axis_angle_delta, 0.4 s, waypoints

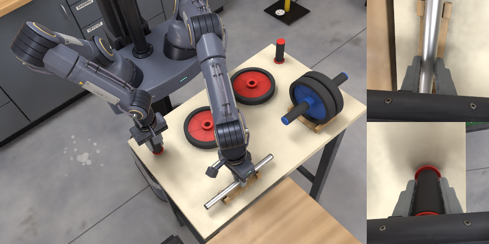R 378 -180 48, 0 0 -100, 0 -100 0, 30. L 651 -32 41, 13 1 -99, -99 -6 -14, 18. Camera 1050 -310 1037, -56 21 -80, 53 83 -15

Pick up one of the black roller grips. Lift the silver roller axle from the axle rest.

right position: 2.0 1.3 5.1; rotation: 0.99 0.06 0.09 10.8; gripper: 0.0
left position: -0.9 1.0 5.5; gripper: 0.0
